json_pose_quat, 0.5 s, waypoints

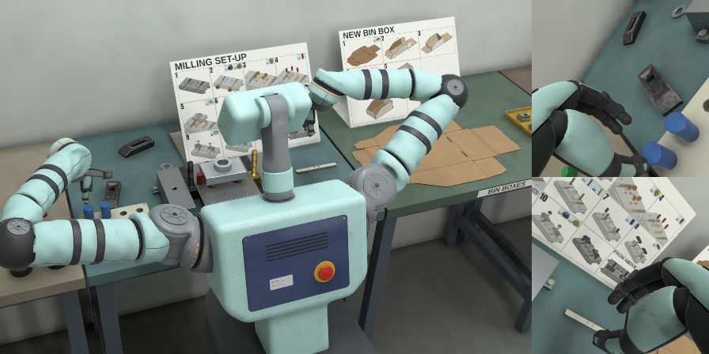R 421 -211 204, 0 0 -100, 97 -24 0, 28, tips 13 19 105, 20 59 105, 6 60 105. L 446 362 105, 0 0 -100, -98 18 0, 34, tips 12 -16 104, 20 -63 106, 5 -63 106. Base. Camera -892 449 1135, 74 -31 -60, -36 -93 4
{"right": {"position": [0.421, -0.211, 0.204], "rotation": [0.002, 0.786, 0.618, 0.001], "gripper": 0.028, "thumb": [0.013, 0.019, 0.105], "index": [0.020, 0.059, 0.105], "middle": [0.006, 0.060, 0.105]}, "left": {"position": [0.446, 0.362, 0.105], "rotation": [0.001, -0.641, 0.767, -0.001], "gripper": 0.034, "thumb": [0.012, -0.016, 0.104], "index": [0.020, -0.063, 0.106], "middle": [0.005, -0.063, 0.106]}, "base": [0.000, 0.000, 0.000]}

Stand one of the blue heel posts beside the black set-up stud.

{"right": {"position": [0.420, -0.211, 0.204], "rotation": [0.001, 0.786, 0.618, 0.002]}, "left": {"position": [0.445, 0.363, 0.061], "rotation": [-0.001, -0.641, 0.768, 0.002], "gripper": 0.035, "middle": [0.005, -0.063, 0.105]}}
